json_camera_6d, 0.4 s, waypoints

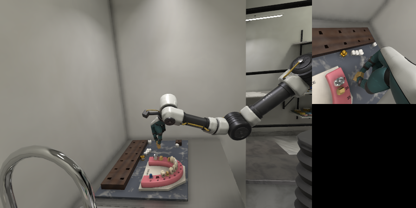R 10 180 915, 9 98 19, -45 -13 88, 3, tips 16 34 124, 16 59 125, 7 45 63, -10 43 56, -22 42 51. Base. Camera 486, -9 -98 -19
{"arm": {"position": [0.010, 0.180, 0.915], "rotation": [-0.887, 0.166, -0.431, -0.453, -0.132, 0.882], "gripper": 0.003, "thumb": [0.016, 0.034, 0.124], "index": [0.016, 0.059, 0.125], "middle": [0.007, 0.045, 0.063], "ring": [-0.010, 0.043, 0.056], "little": [-0.022, 0.042, 0.051]}, "base": [0.000, 0.000, 0.000]}

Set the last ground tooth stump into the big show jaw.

{"arm": {"position": [0.001, 0.220, 0.766], "rotation": [-0.984, 0.118, -0.130, -0.149, -0.179, 0.972], "gripper": 0.000, "thumb": [0.017, 0.044, 0.121], "index": [0.018, 0.049, 0.122], "middle": [0.007, 0.045, 0.063], "ring": [-0.010, 0.043, 0.056], "little": [-0.021, 0.041, 0.051]}, "base": [0.000, 0.000, 0.000]}
